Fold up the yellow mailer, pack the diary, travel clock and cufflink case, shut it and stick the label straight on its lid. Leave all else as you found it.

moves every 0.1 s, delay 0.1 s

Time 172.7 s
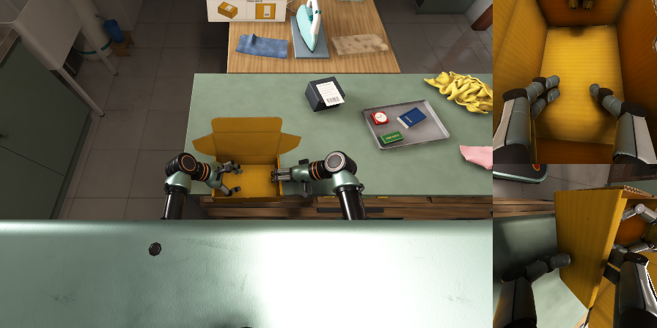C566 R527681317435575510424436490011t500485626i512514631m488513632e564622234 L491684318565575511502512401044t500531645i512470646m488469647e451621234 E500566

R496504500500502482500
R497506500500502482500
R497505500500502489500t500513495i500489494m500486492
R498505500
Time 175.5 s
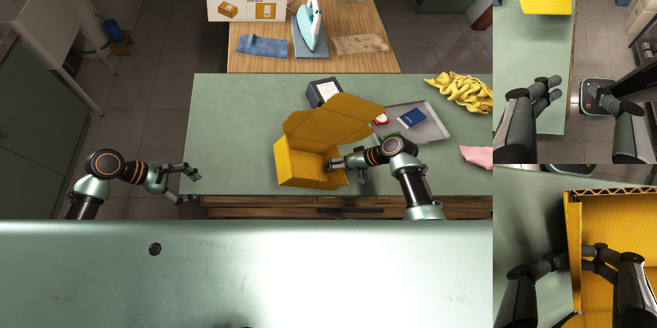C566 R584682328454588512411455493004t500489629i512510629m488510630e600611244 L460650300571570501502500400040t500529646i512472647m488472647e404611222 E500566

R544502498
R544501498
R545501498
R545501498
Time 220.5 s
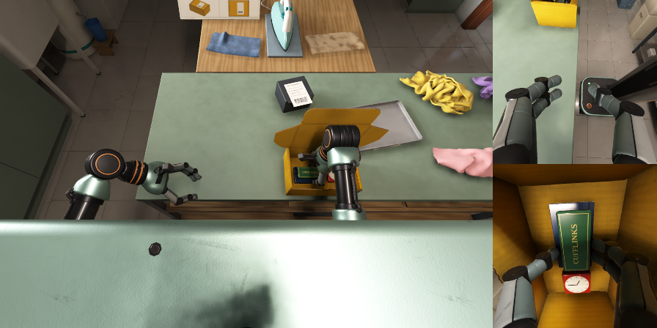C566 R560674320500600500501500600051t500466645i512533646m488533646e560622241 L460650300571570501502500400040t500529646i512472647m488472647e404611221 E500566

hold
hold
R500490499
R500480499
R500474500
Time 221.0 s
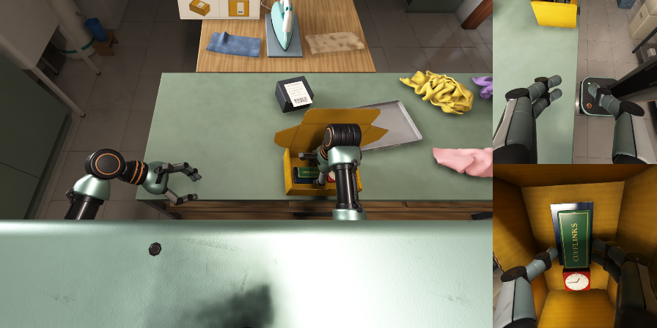C566 R560669320500600500501500600051t500465645i512533646m488533646e560622242 L460650300571570501502500400040t500529646i512472647m488472647e404611221 E500566

R500473499500500502500t500504500i500496500m500497500
R497476497500500509500t500505500m500496500
R494481494500500517500
R492482494500500523500t500505500i500496500m500496500
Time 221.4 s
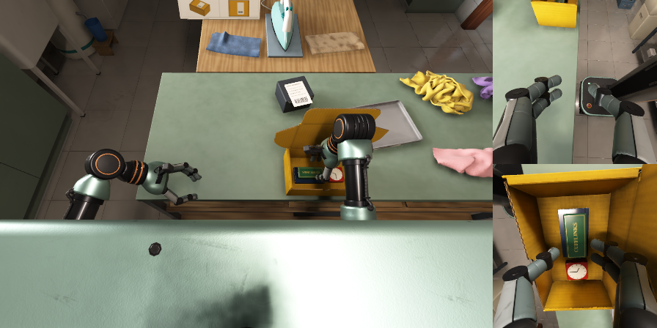C566 R558660319488599500500500600044t500469645i512530646m488530646e568622242 L460650300571570501502500400040t500529646i512472647m488472647e404611221 E500566

R490481495500500527500t500504500i500496500m500496500
R489481497500500528500t500501500i500500501m500500501
R489480498500500527500t500505499i500497500m500496500
R490481499500500525500t500501500i500498500m500498500
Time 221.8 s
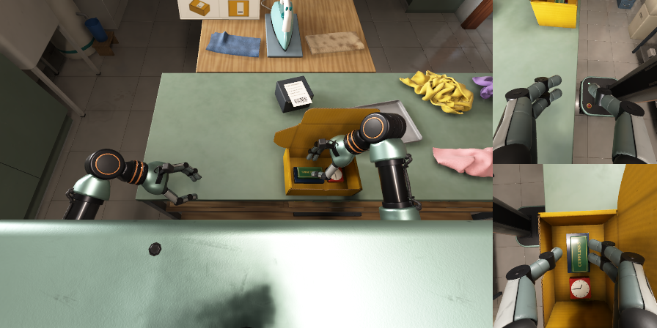C566 R552651318451587500500500600038t500473645i512528647m488528647e589616241 L460650300571570501502500400040t500529646i512472647m488472647e403611221 E500566

R491485499500501521500t500505499i500496499m500496499
R493488499500501517500t500499500i500500501m500499500
R495491499500500512500i500499500
R498495499500500507500t500498501
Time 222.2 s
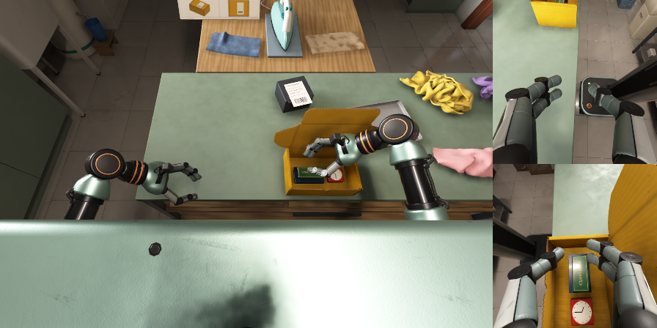C566 R549645318431572500500500600034t500475645i512526647m488525646e598612240 L460650300571570501502500400040t500529646i512472647m488472647e403611221 E500566

hold
hold
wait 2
R499500499
hold
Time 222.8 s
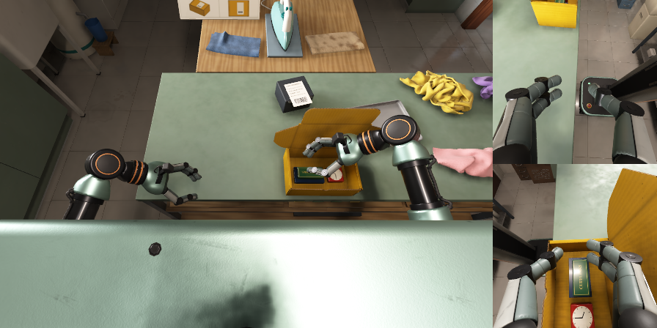C566 R549645318429571501501500600035t500473646i512525646m488526646e598612239 L460650300571570501502500400040t500529646i512472647m488472647e404611221 E500566

hold
hold
R500496498 L500497499
R500490498e500491500 L500491499e500491500
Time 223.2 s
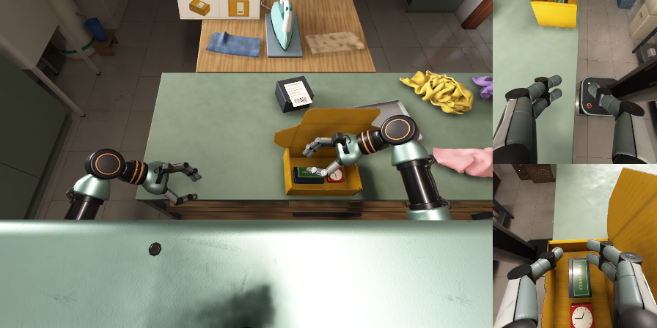C566 R548645318429571501501500600035t500473646i512525646m488526646e599612239 L460650300571570501502500400040t500529646i512472647m488472647e403611221 E500566

R500484499e498484500 L500484499e501483500
R500483499e498482501 L500483499e501482500
R500487499e499487501 L500487499e500487500
hold
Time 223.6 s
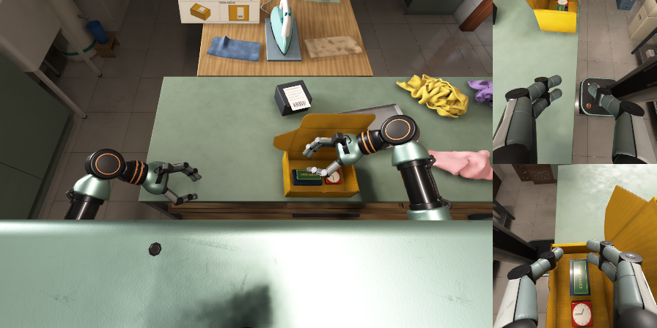C566 R548645318429571501501500600035t500473646i512525646m488526646e598612239 L460650300571570501502500400040t500529646i512472647m488472647e404611222 E500566

L500498499
hold
hold
hold
B500499500
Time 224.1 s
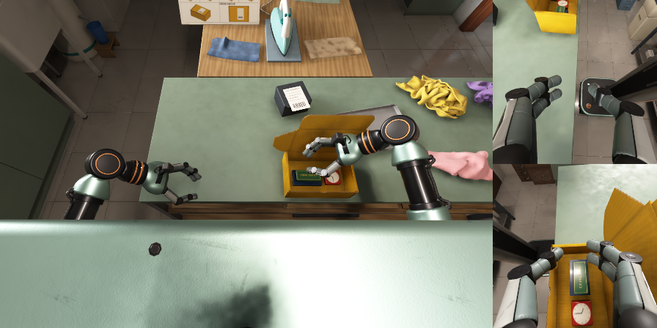C566 R548645318429571501501500600035t500473646i512525646m488526646e598612239 L460650300571570501502500400040t500529646i512472647m488472647e403611221 E500566

B499492500
B498479500
B497466500
R506500498 B496455500
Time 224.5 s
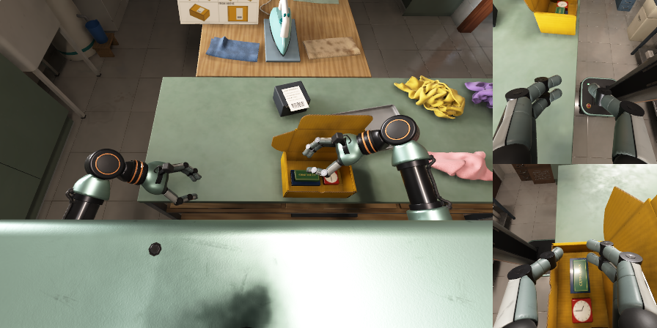C566 R549645318430571501501500600035t500473646i512525646m488526646e604612239 L461651300571570501501500400040t500529646i512472647m488472647e409611221 E500566

B495447500
B495441500
B494437500
B494438500
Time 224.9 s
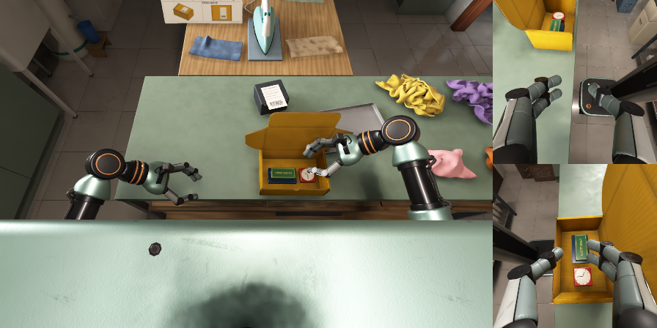C566 R548645318429571501501500600035t500473646i512525646m488526646e601612239 L460650300571571501502500400040t500529646i512472647m488472647e407611221 E500566

B495441500
B495447500
B495453500
B497463500
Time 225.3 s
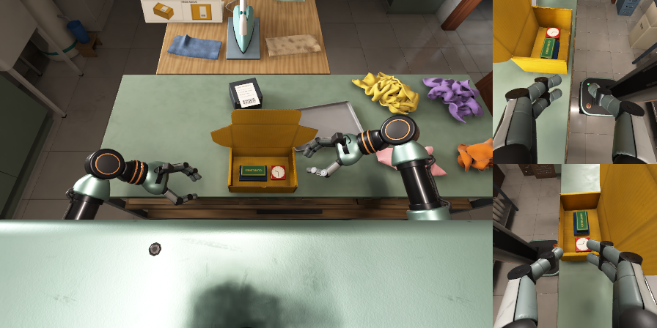C566 R548645318429570501501500600035t500473646i512525646m488526646e600612239 L460650300571571501502500400040t500529646i512472647m488472647e405611221 E500566

B498475500
B499488500
hold
hold
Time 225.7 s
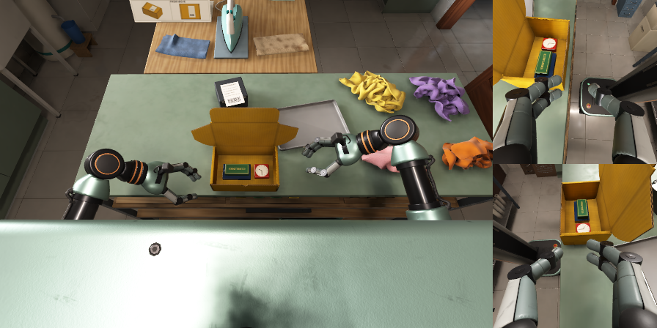C566 R547645318429570501501500600035t500473646i512525646m488526646e595612240 L459650300571571501502500400040t500529646i512472647m488472647e401611222 E500566

L497500499
hold
hold
hold
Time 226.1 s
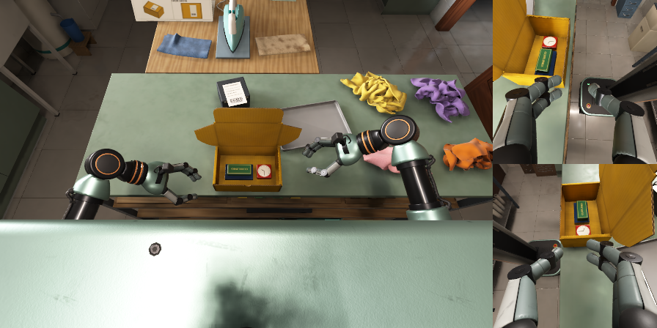C566 R548645318429571501501500600035t500473646i512525646m488526646e599612239 L460650300571570501502500400040t500529646i512472647m488472647e404611221 E500566

hold
hold
R494492505501500502500 L500493507t500498500i500502500m500502500
R490484511501500505500 L502485516500500499500t500497499
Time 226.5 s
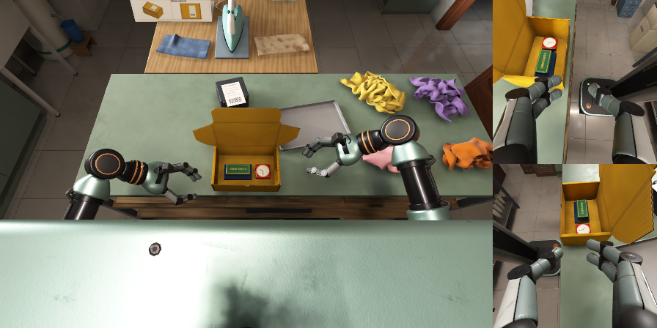C566 R548645319429570501501500600035t500473646i512525646m488526646e598612240 L460650300571571501502500400040t500529646i512472647m488472647e404612223 E500566

R487478517501499508500 L504478525501501495500t500492498i500506499m500506499
R484473522502499510500 L505474532502501492500t500497500i500502500m500502500
R482470525503500512500 L505471536502501491500t500500501m500499500
R479467526503500513500 L505468538502501489500t500503501i500499500m500498500
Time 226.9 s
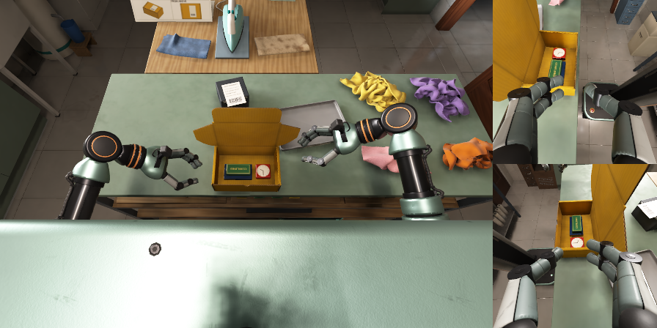C566 R541635327420561502500497600035t500473646i512525646m488526646e593614249 L462640313576565501501501400031t500524645i512476646m488476646e405614236 E500566

R480467525502500512500 L504468538502501489500i500499500
R481469523502500511500 L505469537503501489500
R484474520503500510500 L507470537503501489500
R488480515502500508500 L508472534502501490500
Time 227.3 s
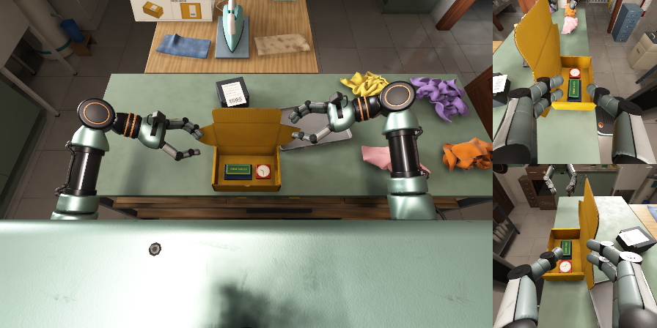C566 R533621338411546503500494600035t500474646i512525646m488526646e587614260 L465626329586551502499505400035t500527646i512475646m488474646e409615253 E500566

R493488508 L509477529502501492500
R496496502501500501500 L512483523502500494500
R488504499 L519495512
R478509498 L525506503501500499500
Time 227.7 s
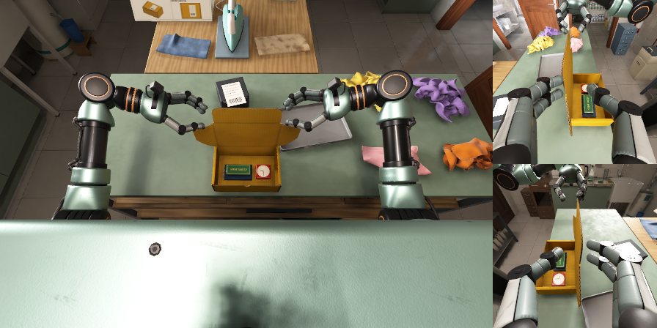C566 R529617341409541504501492600035t500474646i512525646m488526646e583615262 L470618342591541502499507400035t500527646i512475646m488474646e417615263 E500566

R478509498 L521508499
R485506499t500505500i500496500m500496500 L514506499t500496500i500504500m500504500
R493503500m500495500 L507503499500499500500t500495500
R498500499t500505500i500496500 Lt500495500i500504500m500504500
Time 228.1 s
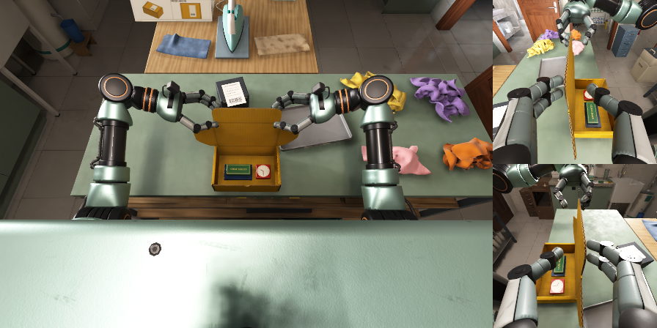C566 R521621342409541504501492600031t500476646i512524646m488524646e575617262 L478621342591540502498508400032t500525646i512476646m488476646e424617264 E500566

Rt500505500i500496500m500495500 Lt500495500i500504500m500504500
Rt500505500i500496500m500495500 Lt500495500i500504500m500504500
R500499499t500505500i500496500 Lt500495500i500504500m500504500
Rt500505500i500495500m500495500 Lt500495500i500504500m500504500
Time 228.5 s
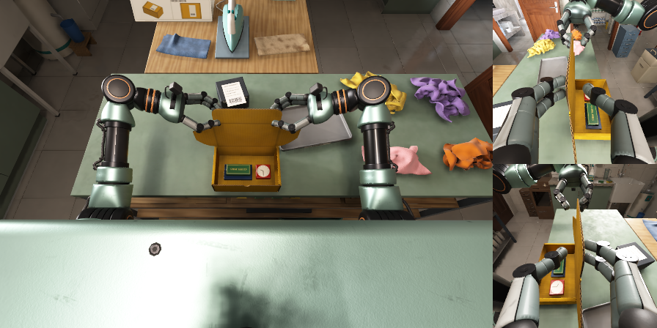C566 R521621342409541504501492600020t500482646i512520646m488518646e575617262 L478621342591540502499508400021t500519646i512481646m488480646e424617263 E500566

Rt500505500i500495500m500495500 Lt500495500i500504500m500504500
Rt500505500i500495500m500495500 Lt500495500i500505500m500504500
Rt500505500i500495500m500495500 Lt500495500i500505500m500504500
Rt500505500i500495500m500495500 Lt500495500i500505500m500504500
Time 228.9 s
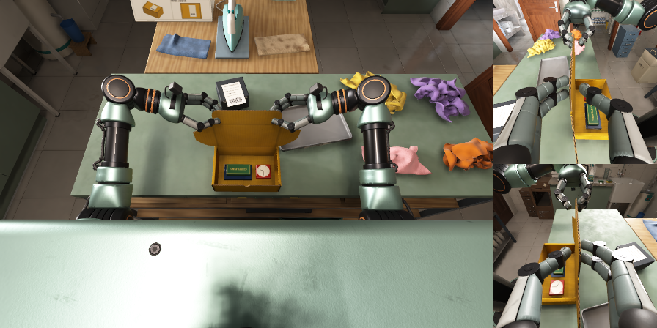C566 R521621342409541504501492600009t500487646i512514647m488513647e575617262 L478621342591540502499507400011t500513646i512485646m488485646e424617263 E500566

Rt500505500i500495500m500495500 Lt500495500i500505500m500504500
Rt500505500i500495500m500495500 Lt500495500i500505500m500505500
Ri500495500m500495500 Lt500496500i500505500m500505500
Rt500503499i500498499m500498499 Lt500499500i500500499m500505500
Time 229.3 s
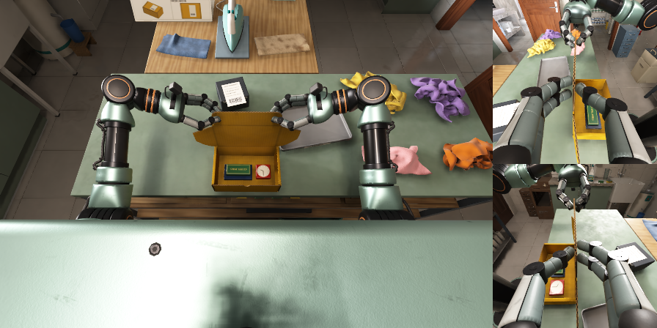C566 R521621342409541504501492600000t500492646i512510647m488509647e575617262 L478621342591540502499507400001t500508646i512490647m488490646e424617263 E500566

Rt500509496i500494497m500493497 Lt500500499i500500499m500505500
Rt500515492i500490495m500489495 Lt500493497i500505498m500503498
Rt500516491i500488494m500488494 Lt500487494i500510497m500507496
R500499497503500500500t500516491i500487495m500487494 L500499497503500500500t500482491i500514495m500511494
R500501488516500500500 L500501488516500500500
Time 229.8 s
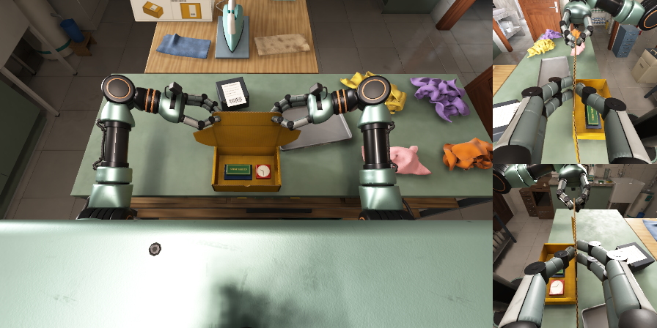C566 R521621342409541504501492600000t500494645i512509646m488508647e575617261 L478621342591540502499508400000t500507645i512491647m488491646e424617263 E500566

R501503479530500500500 L500503479530500500500t500484492
R501505476532500500500t500515492i500487494 L499505476533500500500t500485492i500513494
R500506480528500500500 L499506480529500499500i500514494
R500507485526500500500 L500507485526500500500
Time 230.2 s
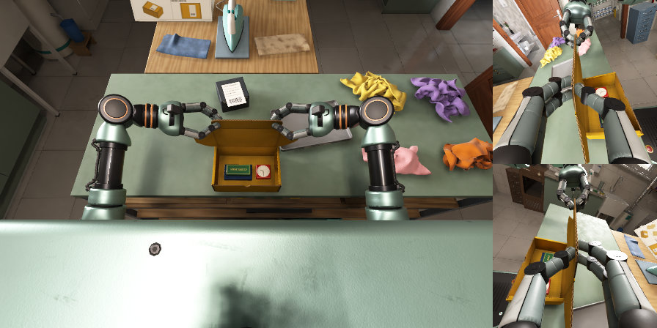C566 R521622335409536519501455589000t500494645i512510647m488507646e579620245 L478622335592536518499546411000t500506645i512490647m488493646e419619246 E500566

R501508488526500500500 L500508488526500500500
R501511488527500499500 L499510488527500500500
R501512487527500499500 L500512487527500500500i500516493m500509496
R501513487527500500500 L500513487527500500500
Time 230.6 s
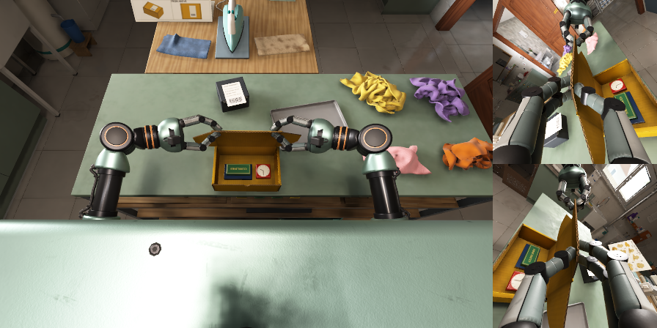C566 R521625330409526531500424565000t500494645i512510647m488507646e581619231 L478625330592526530500576435000t500506645i512490647m488492646e418619233 E500566

R501514488528501500500 L499514488528500501500
R501515490528501499500 L500514490528500501500
R501515492527500499500 L500515492527500500500
R501515493527500500500 L500515493528500500500
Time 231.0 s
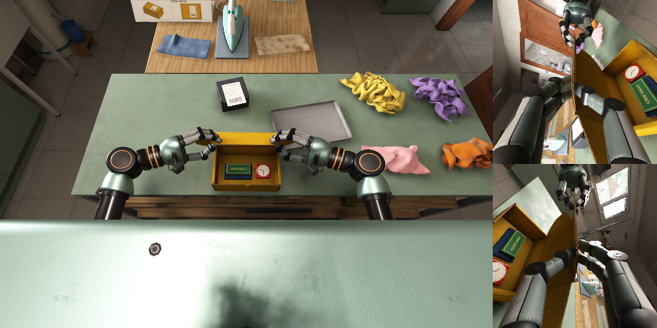C566 R521630325409512540500404528000t500494645i512510647m488508646e578618222 L478630325592512537499596471000t500506645i512490647m488492646e420618224 E500566

R501515494528500500500 L500515494528499500500
R501514495527500499500 L500514495526499500500
R501514497526500499500 L500514497526500500500
R501514498526500500500 L500514498526500500500
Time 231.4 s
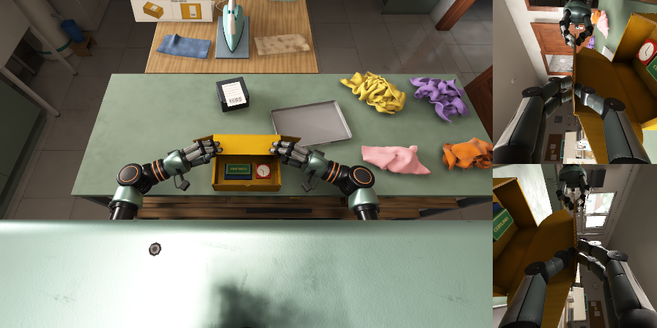C566 R521636322409495541500401488000t500494645i512510646m488508646e575619222 L478636323592495539500599512000t500506645i512490647m488492646e424619224 E500566

R501514499526500500500 L500514499527500500500
R501516501532501500500 L500515500532500500500
R501518502538500499500 L500517502538500500500
R501515504535500499500 L500515504536500500500
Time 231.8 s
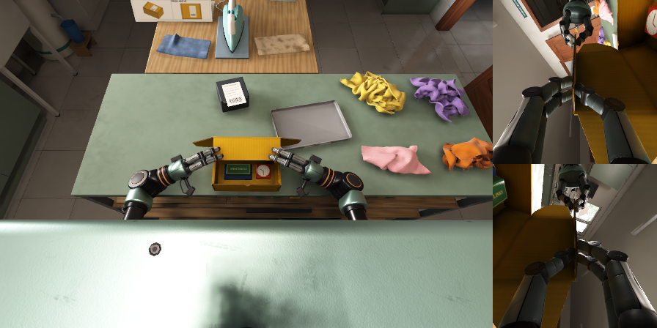C566 R521642322409478535500416446000t500494645i512510646m488508647e571621232 L478642322592478533501584554000t500506645i512491647m488492646e428621234 E500566

R501511505528500500500t500513494i500488495m500489495 L500511505529500500500t500488494i500513494m500509496
R501503502509500500500t500505498i500495498m500495498 L500503502509500501500t500495498i500506498m500504499
R501494498489499499500t500499500i500501500m500501500 L500494498488500501500t500501500i500499500m500499500
R501489494478499499500t500498500i500502500m500502500 L500489494478500501500t500502500i500498500m500498500
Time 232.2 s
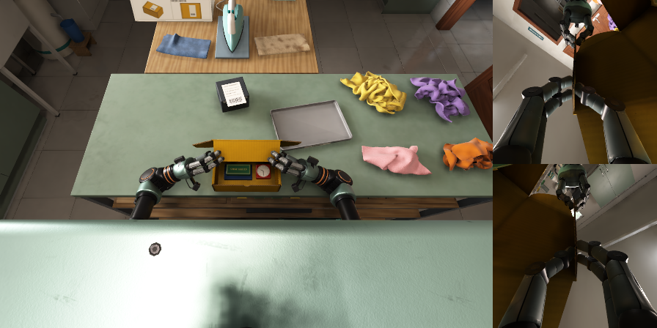C566 R521645322409470528499433426000t500493645i512509646m488509647e570622236 L478645323592470526501567574000t500506645i512490647m488491647e429621238 E500566

R501488494475500500500t500497500i500503500m500503500 L500488494475500501500t500503500i500497500m500497500
R500488498474501501500t500496500i500504500m500504500 L500488497474500500500t500504500i500496500m500496500
R500488501474500501500t500492500i500507500m500506500 L500487501474500500500t500508500i500494500m500494500
R500487502474500500500i500507500 L500487502474500500500t500507500i500494499m500496500
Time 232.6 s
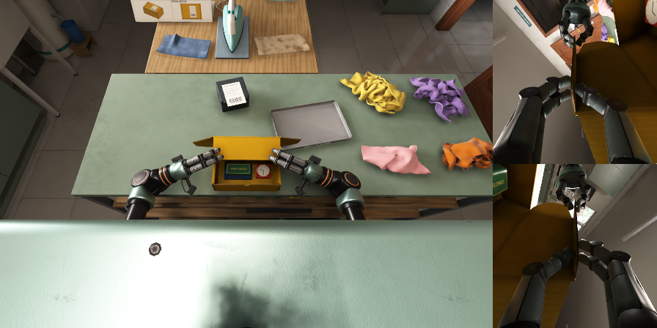C566 R521641323409482537499410456007t500489646i512514647m488512647e572620227 L478641323592482535501589545007t500510645i512485647m488487647e426620229 E500566

R500487502475501500500t500497500i500503499m500501500 L500487501474499500500t500504500i500498499m500499500
R502486501476500501500t500491500i500509499m500507500 L498486500475499500500t500509500i500491499m500493500
R505486501475499501500t500487500i500512500m500512500 L495485501476500500500t500514500i500487499m500488500
R506486501475500501500i500510500 L494486502476500500500i500489500
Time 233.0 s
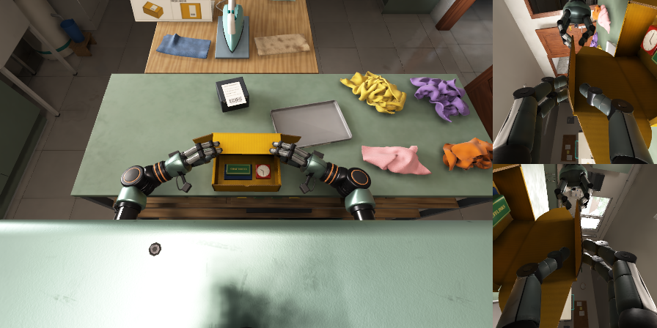C566 R522635324409497541500400492021t500481646i512522646m488518647e577619222 L477635324592497539500600507022t500519645i512478646m488482647e421618223 E500566

R507486502475501501500t500492500i500505500 L493486503475500500500i500495500m500492500
R516487497481501500500i500499500 L484488497480500500500i500500501
R526489490487500500500i500499500 L474489491487500500500i500502500
R520493490493500501500 L479493490494500499500
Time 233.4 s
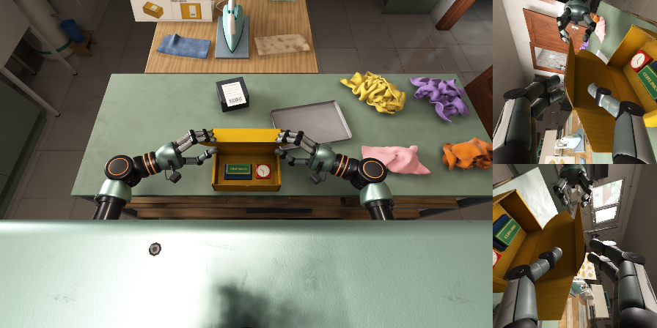C566 R528630323409511541500403525040t500471646i512529647m488527647e590614220 L471630323592511538499597475041t500529645i512471647m488472647e408614222 E500566

R508497495498500501500 L492496495498500499500i500501500
hold
hold
hold
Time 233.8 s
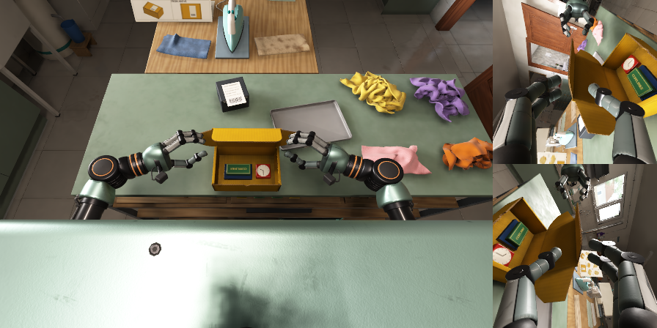C566 R531629321409512540500404529040t500471646i512528647m488527647e593612220 L467629322592512538500596471040t500529645i512472647m488472647e405612222 E500566

R500499499
hold
R501499498 L500499498
hold
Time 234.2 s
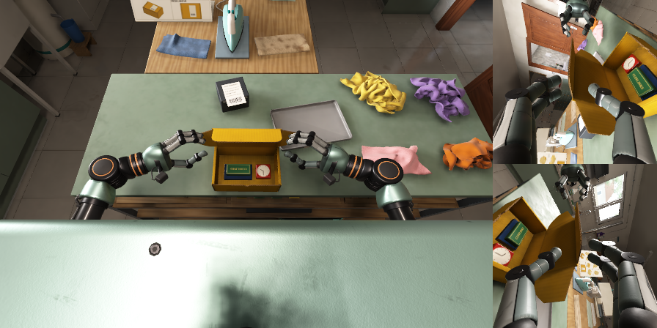C566 R531629321409511540500404528040t500471646i512528647m488527647e593612220 L467629322592512538500596472040t500529645i512472647m488472647e405612222 E500566

hold
hold
R502500502494501498500 L498500501494498502500
R505500505487503495500 L496501504486496504500
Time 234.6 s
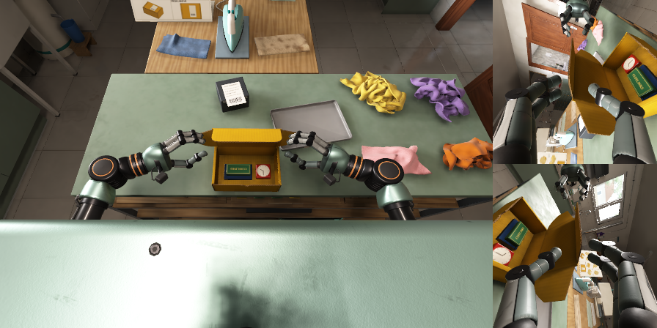C566 R532629322409514540499405532040t500471646i512528647m488527647e594612220 L467629322591514538499595468040t500529645i512472647m488472647e404612221 E500566

R507501508482505493500 L494502506479494506500
R508502510478507492500 L493502507475491507500
R508502511475509492500 L493503508473488508500
R509502512473511491500 L492503510471486508500
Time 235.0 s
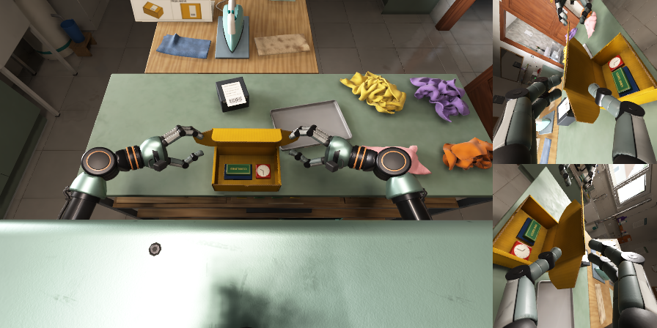C566 R535631326416537540494421561040t500471646i512528647m488527647e598611224 L464631326583537540496577437040t500529645i512472647m488472647e401610224 E500566

R510503512473513490500 L492503510471484508500
R510503512474515490500 L492503510471481508500
R509502512476516490500 L492503510474480508500
R508502511479516490500 L493503509477481508500
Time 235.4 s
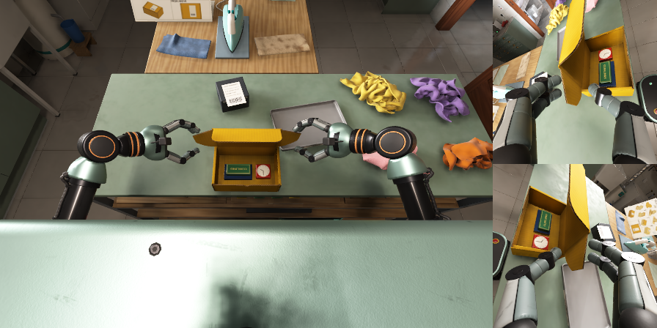C566 R540633332432564537500450587040t500471646i512528647m488527647e594614234 L460634331567563539510545411040t500529645i512472647m488472647e405614232 E500566

R507502509482514492500 L494502507481482507500
R504503507486512493500 L496503506485485506500
R496511507492507495500 L504511507491491504500
R487518508 L512518509
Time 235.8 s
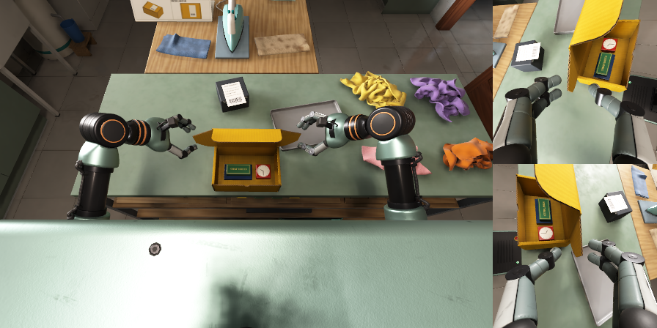C566 R541636336446577533512468594040t500471646i512528647m488527647e582619242 L459637334553577536526526407040t500529645i512472647m488472647e418619239 E500566

R487517507500500500500 L512517507
R491511504t500505500i500496500m500495500 L509511504t500496500i500504500m500505500
R495506501t500506500i500495500m500494500 L505505502t500495500i500505500
Li500505500m500505500
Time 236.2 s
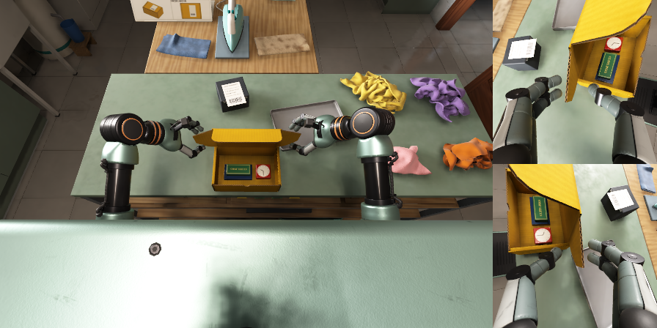C566 R537642338445577533512469594034t500474646i512526647m488524647e574621243 L463643337552577536526525407035t500527645i512474647m488475647e427621240 E500566

R500499499t500506500i500495500m500494500 Lt500495500i500505500m500505500
Rt500506500i500495500m500494500 Lt500495500i500505500m500505500
Rt500506500i500495500m500494500 Lt500495500i500505500m500505500
Rt500506500i500495500m500494500 Lt500495500i500505500m500505500
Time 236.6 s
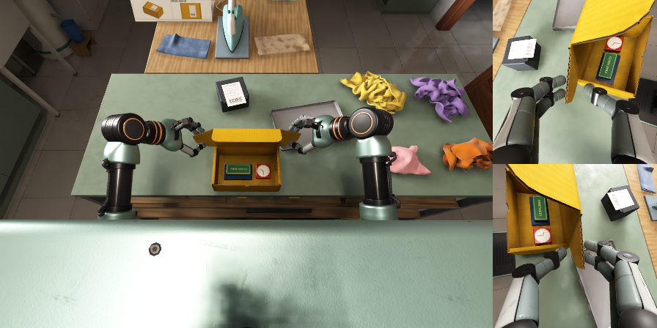C566 R537642338446577533512469594021t500481646i512520646m488518647e574621243 L463643337552577536526526407024t500521645i512480647m488480647e427621240 E500566

Rt500506500i500495500m500494500 Lt500495500i500505500m500505500
Rt500506500i500495500m500494500 Lt500495500i500505500m500505500
Rt500506500i500495500m500499499 Lt500495500i500505500m500505500
Rt500506500i500495500 Lt500495500i500505500m500506500
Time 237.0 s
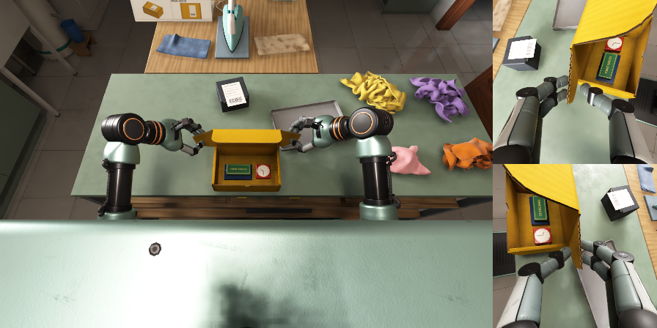C566 R537642338446577533512468594009t500488646i512515647m488513647e574621243 L463643337552577536526526407013t500515645i512485647m488486647e427621240 E500566

Rt500506500i500495500 Lt500495500i500505500m500506500
Rt500505500i500495500 Lt500495500i500505500m500506500
Ri500495500 Lt500495500i500506500m500506500
Rt500503499i500498499m500499500 Lt500495500i500506499m500506499
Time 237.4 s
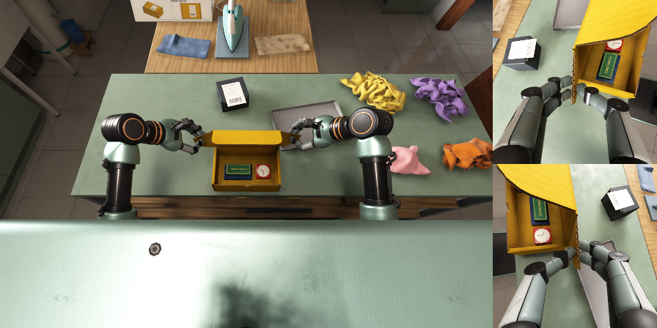C566 R537642338446577533512469594002t500493646i512511647m488514646e574621243 L463643337552577536526526407001t500509645i512490647m488491647e427621240 E500566

Rt500508495i500493497m500494498 Lt500499500i500501499m500502499
Rt500514492i500489494m500490496 Lt500494497i500505497m500506497
Rt500515492i500487494m500489496 L500500499t500488493i500509495m500510495
R500499498500501500500 L500500498500499499500t500485492i500512495m500513494
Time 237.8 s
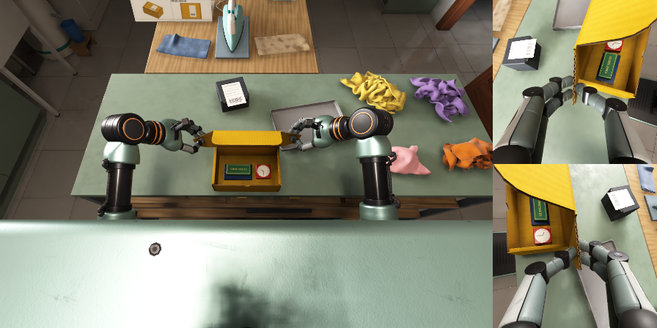C566 R537642338446577533512469594000t500495644i512510646m488511645e574621243 L463643337552577536526526407000t500508645i512492646m488493647e427621240 E500566

R500499495499508502500 L501500495498494498500m500512494
R499500490497515503500 L501500491496488496500i500512495m500513494
R498501486493521506500t500513493 L503501488493483493500t500486493
R496502484491524509500 L505502486491480490500
